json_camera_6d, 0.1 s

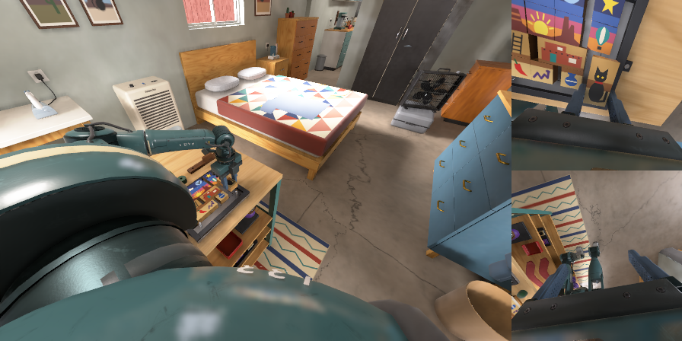R 375 160 199, 0 72 69, 77 44 -46, 110. L -102 48 678, 1 73 69, 62 -54 57, 39. Base. Head 39 44. Camera 572, 0 -72 -69
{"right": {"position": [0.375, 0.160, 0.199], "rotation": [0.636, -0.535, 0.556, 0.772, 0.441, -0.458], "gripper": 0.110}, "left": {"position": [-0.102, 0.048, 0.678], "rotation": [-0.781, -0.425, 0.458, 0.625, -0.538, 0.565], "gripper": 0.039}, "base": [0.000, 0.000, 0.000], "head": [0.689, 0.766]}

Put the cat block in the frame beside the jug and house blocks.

{"right": {"position": [0.375, 0.160, 0.199], "rotation": [0.636, -0.535, 0.556, 0.772, 0.441, -0.458], "gripper": 0.110}, "left": {"position": [-0.101, 0.061, 0.691], "rotation": [-0.780, -0.427, 0.457, 0.625, -0.540, 0.563], "gripper": 0.030}, "base": [0.000, 0.000, 0.000], "head": [0.689, 0.766]}
